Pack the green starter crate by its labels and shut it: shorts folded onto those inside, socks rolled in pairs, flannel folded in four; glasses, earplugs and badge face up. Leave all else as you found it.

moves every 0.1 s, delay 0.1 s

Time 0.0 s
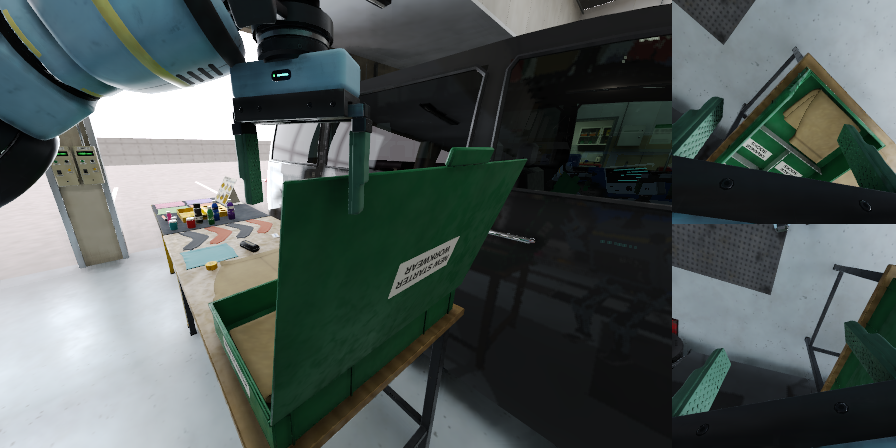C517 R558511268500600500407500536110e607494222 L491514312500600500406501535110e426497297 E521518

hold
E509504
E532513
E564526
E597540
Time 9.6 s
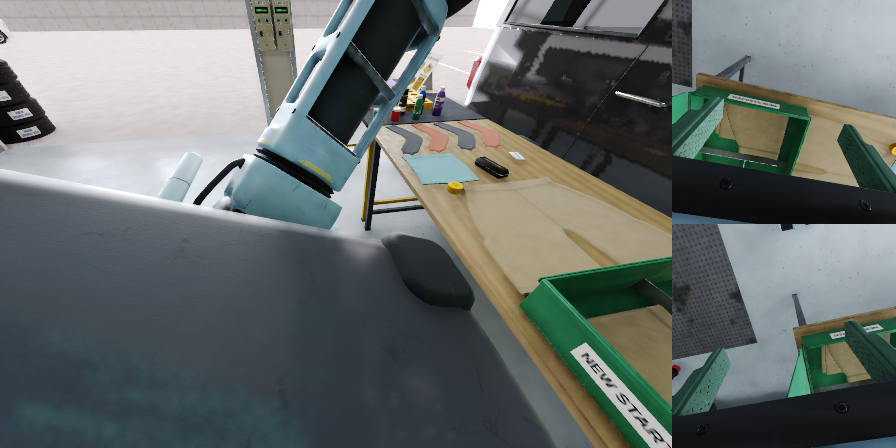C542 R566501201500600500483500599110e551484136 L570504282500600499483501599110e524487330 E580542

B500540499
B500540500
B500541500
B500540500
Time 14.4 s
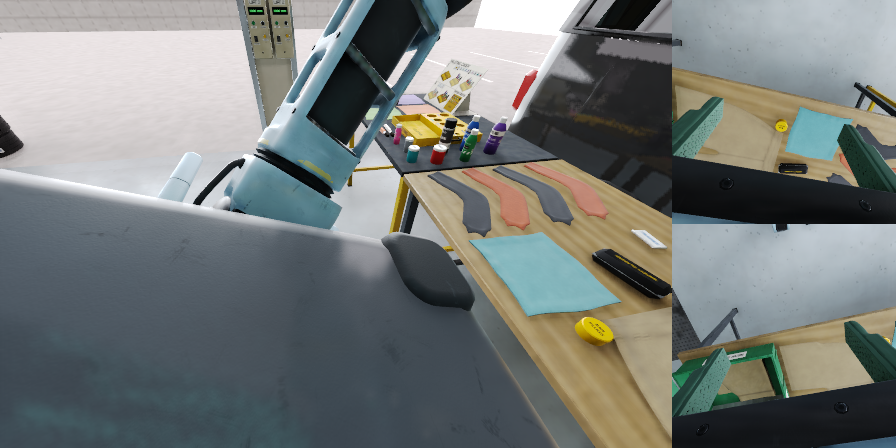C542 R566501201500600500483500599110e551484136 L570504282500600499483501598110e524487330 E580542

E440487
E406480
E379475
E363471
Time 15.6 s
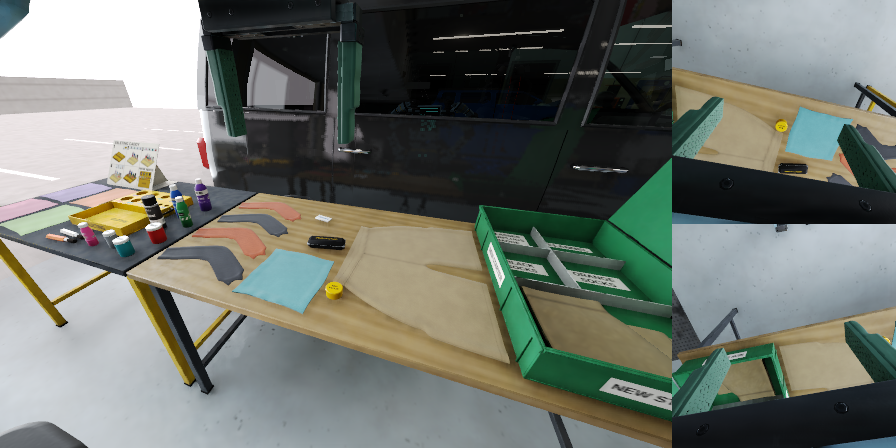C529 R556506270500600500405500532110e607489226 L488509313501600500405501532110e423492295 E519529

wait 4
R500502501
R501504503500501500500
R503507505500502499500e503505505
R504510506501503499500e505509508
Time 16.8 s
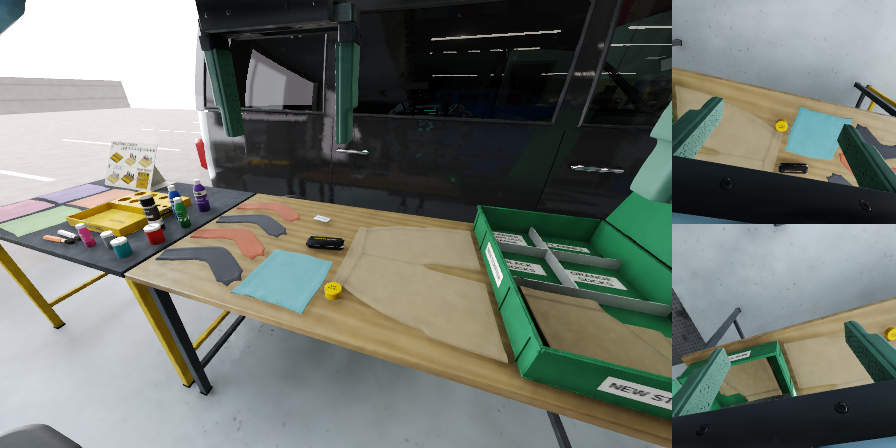C529 R558513275502600502409501541110e610494231 L488509313501600500405501532110e423492295 E519529

R509523519503518501500e511521513
R509525520504520501500e511524514
R510527521505522502500e512526513
R511530521505524503500e513529512
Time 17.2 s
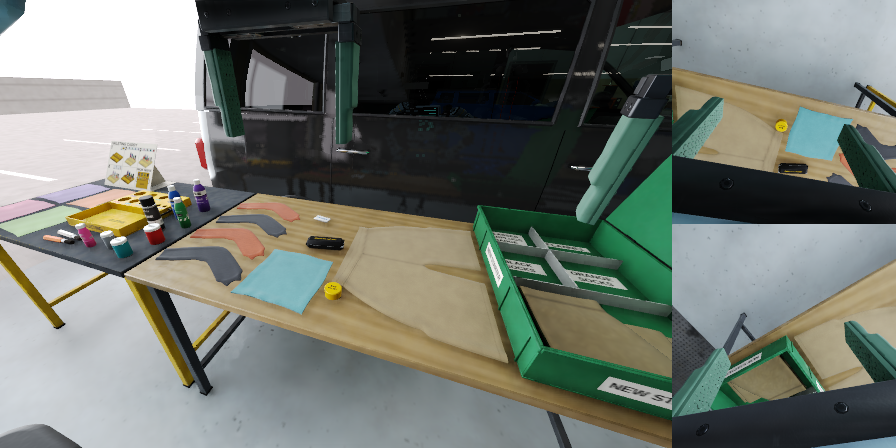C529 R562523283501600506423497564110e614503236 L488509313501600500405501532110e423492295 E519529

R511531522505526504500e513531511
R511533522505527504500e513534510
R511534521506528505500e513536508
R511534520507529506500e512538507
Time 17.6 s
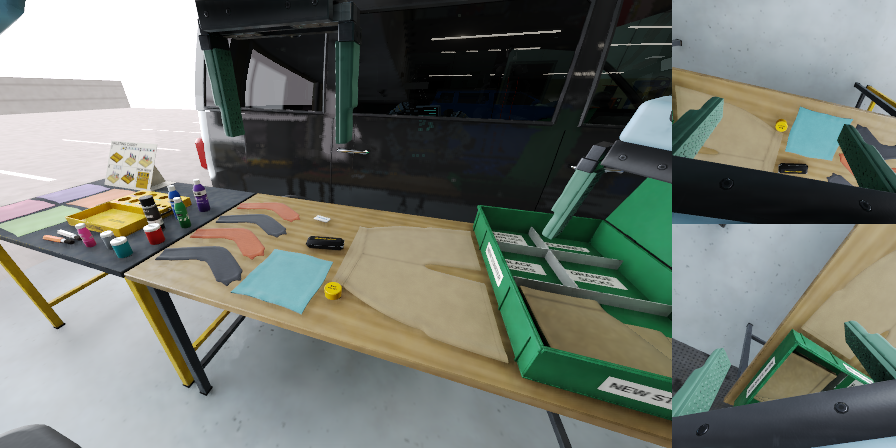C529 R567537293500599514454488588110e620517241 L488509313501600500405501532110e423492295 E519529

R512535519507531507500e512539504 Le500500500
R513535518507532507500e511539501
R513535516507532508500e510538498
R514534514507533509500e509539496
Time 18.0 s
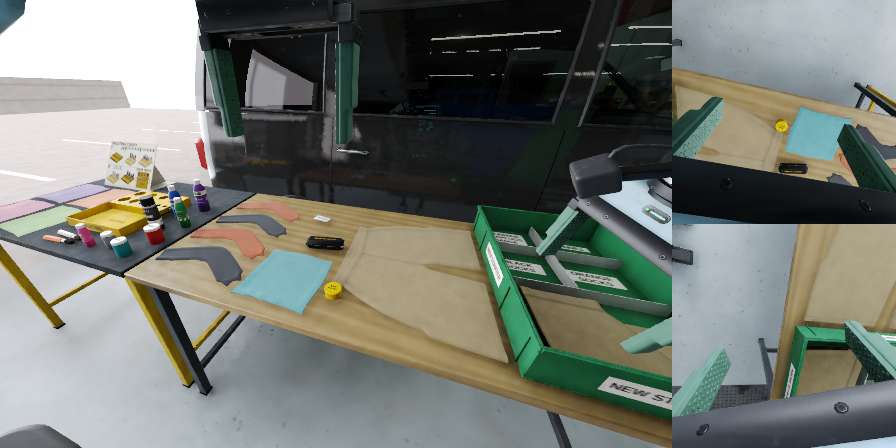C529 R572552301498597524500476597110e625534243 L487509313501600500405501532110e423492295 E519529

R515533513508533510500e508539493
R515532511508533510500e507539491
R515529508508533510500e506536489
R515529506508532511500e505535487
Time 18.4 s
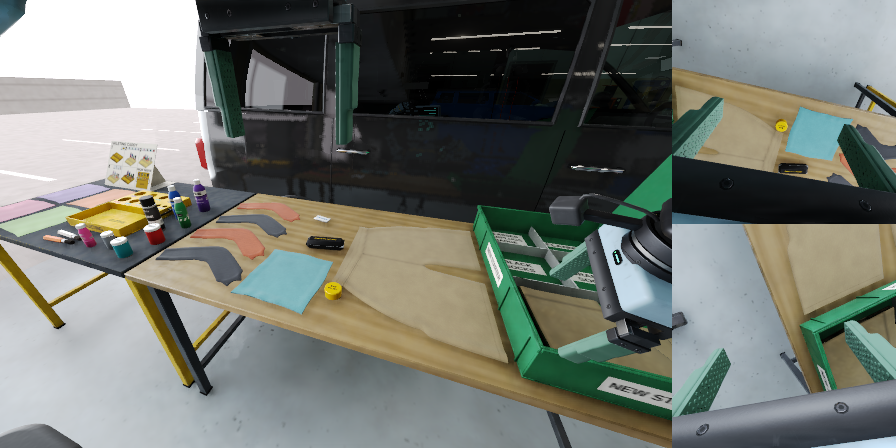C529 R578566307499593536550469581110e629551241 L488510313501600500405501532110e423492295 E519529

R516527505508531511500e505532485
R516525503508530510500e504529484
R516522501508528510500e503527484
R516520499508526510500e502525482
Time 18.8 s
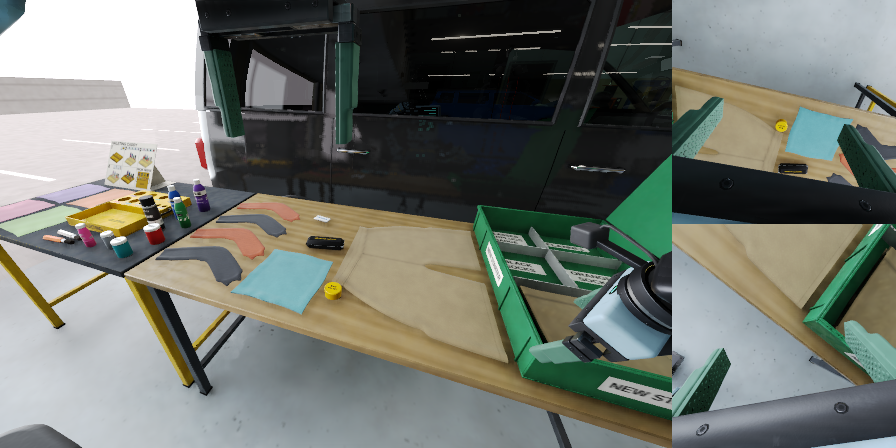C529 R585578309504588547585473544110e631565234 L488510313501600500405501532110e423492295 E519529

R515518498508525509500e501522483
R514515497508523508500e501519483
R513515496508521507500e501517484
R512512496507518507500e501515485
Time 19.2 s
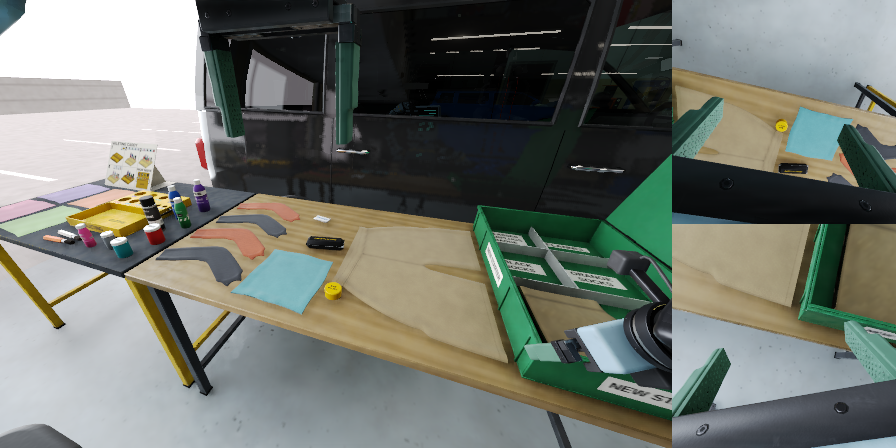C529 R592586309511583555598484506110e631575227 L488510313501600500405501532110e423492295 E519529

R511510496506516506500e500512487
R510508496506514505500e500510488
R508506497505512504500e500508490
R506505497504509504500e499506492
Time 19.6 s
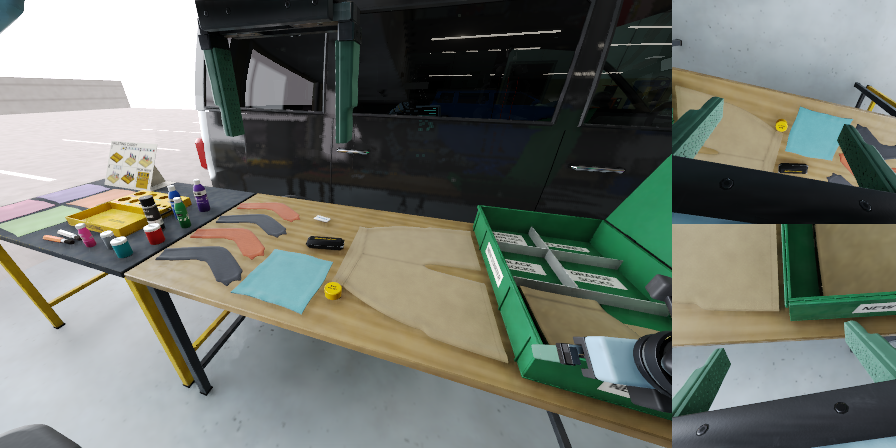C529 R597591307517579559598494479110e632581221 L488509313501600500405501532110e423492295 E519529

R504504498503506503500
R503503498502504501500
R502501499
R501500500500501500500
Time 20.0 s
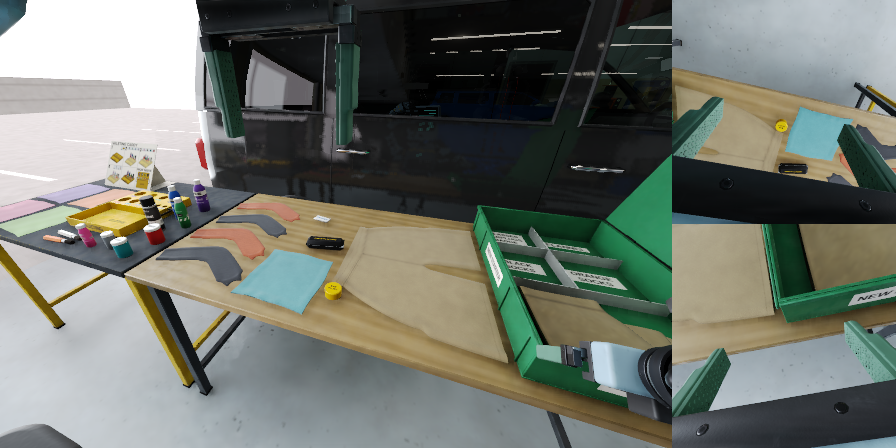C529 R599593306520577561595500469110e632583218 L488510313501600500405501532110e423492295 E519529

R500500500
hold
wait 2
L500500501
L501501503501499499500
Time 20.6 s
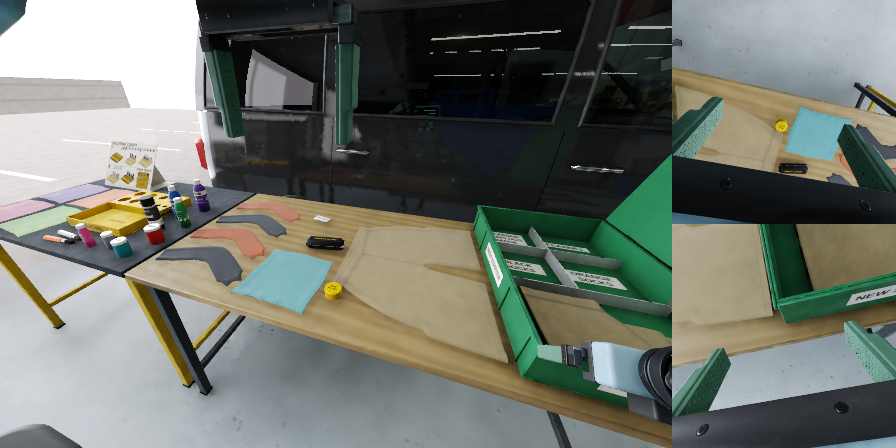C529 R599593306521577561595500468110e632583218 L488510313501600500405501532110e423492295 E519529

L502503505502498498500
L502503507503497498500
L503504509504497498500
L504505512505496497500e498506505
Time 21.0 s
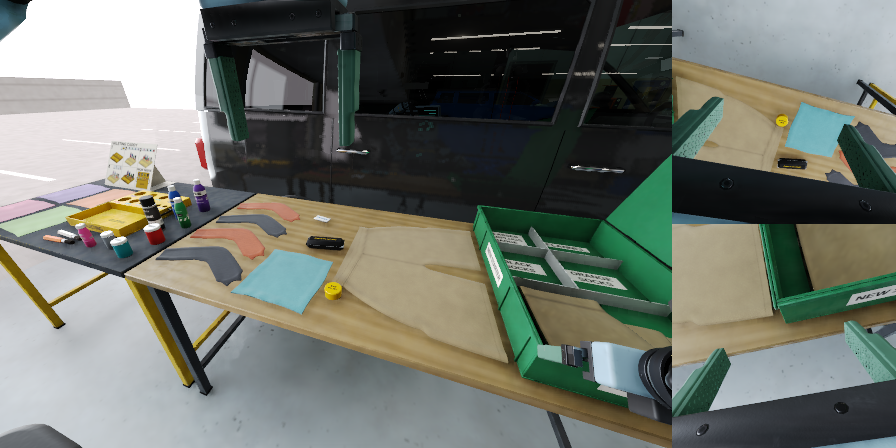C529 R599593306521577561595500468110e632583218 L488511315503600503404502529110e422493296 E519529

L505505514506495496500e497508506
L506505516507495494500e496507505
L506505518507495494500e494507505
L506505521508494493500e494508506
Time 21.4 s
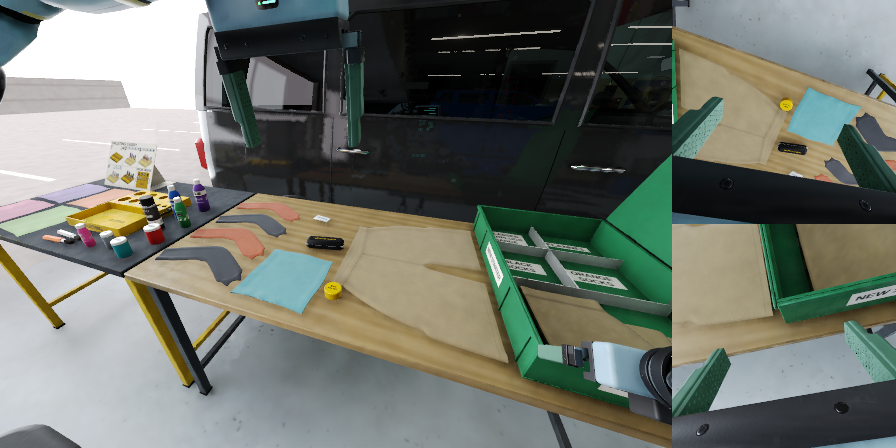C529 R599592306521577561595500468110e632583218 L491513322509599513403506522110e421495297 E519529

L507505523509493492500e494509506
L507505525510493492500e493510506
L508502526511493490500e492510506
L508500527512493489500e492511506
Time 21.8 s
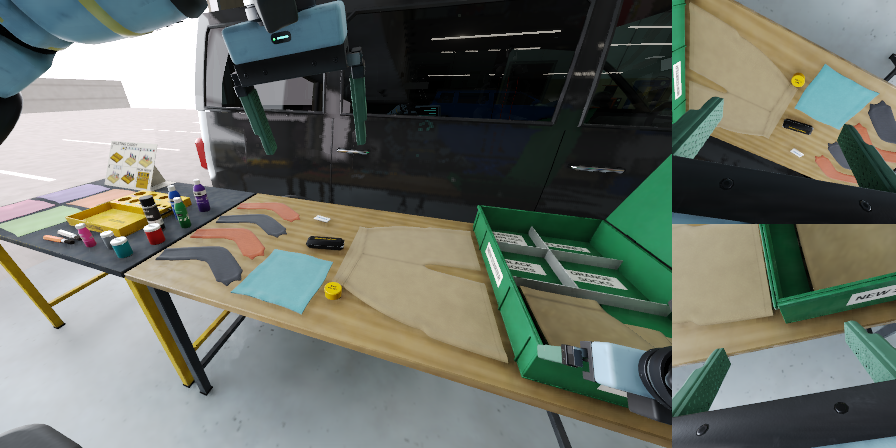C529 R599593306521576561595500468110e632583218 L494515333518594528402515513110e419499300 E519529

L507500528513493489500e491513506
L507497529514494488500e491513506
L507494529514494486500e490514506
L507491529515494485500e489515506
